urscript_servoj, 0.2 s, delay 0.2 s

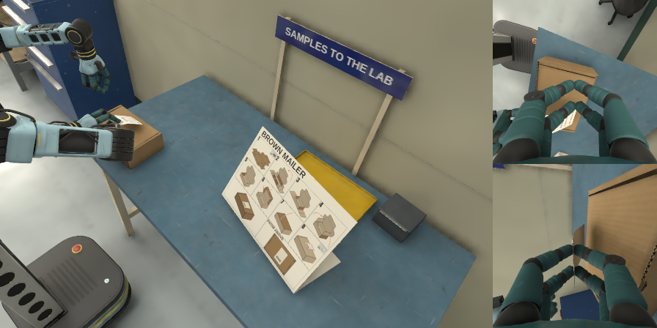R joints 60 17 -115 112 -20 -101 -69, 446 -14 148, 96 0 -28, -28 0 -96, 0, tips 18 -8 128, 19 5 128, -19 5 128, -19 -6 129. L joints 67 34 -68 96 71 -97 -109, 495 126 198, 3 -3 -100, 97 25 2, 0, tips 19 6 130, 19 -7 130, -19 -6 130, -19 8 130. Torso joints 773. Base. Camera 6 -945 956, 55 40 -73, 64 -77 6
servoj([1.0476, 0.3005, -2.0105, 1.9498, -0.3534, -1.7709, -1.1992]) # right
rq_move(255) # right
set_thumb([0.018, -0.008, 0.128]) # right
set_index([0.019, 0.005, 0.128]) # right
set_middle([-0.019, 0.005, 0.128]) # right
set_ring([-0.019, -0.006, 0.129]) # right
servoj([1.1627, 0.5970, -1.1827, 1.6764, 1.2358, -1.6997, -1.9110]) # left
rq_move(255) # left
set_thumb([0.019, 0.006, 0.130]) # left
set_index([0.019, -0.007, 0.130]) # left
set_middle([-0.019, -0.006, 0.130]) # left
set_ring([-0.019, 0.008, 0.130]) # left
set_torso([0.773])
set_base([0.000, 0.000, 0.0000])

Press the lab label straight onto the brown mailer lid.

servoj([1.0479, 0.3004, -2.0110, 1.9510, -0.3538, -1.7714, -1.1995]) # right
set_thumb([0.018, -0.005, 0.127]) # right
set_index([0.019, 0.001, 0.127]) # right
set_middle([-0.019, -0.003, 0.124]) # right
set_ring([-0.019, 0.006, 0.122]) # right
servoj([1.1784, 0.4585, -1.2569, 1.4858, 1.2054, -1.6647, -2.1865]) # left
set_thumb([0.019, 0.004, 0.130]) # left
set_index([0.019, -0.004, 0.129]) # left
set_middle([-0.019, -0.002, 0.129]) # left
set_ring([-0.019, 0.004, 0.129]) # left
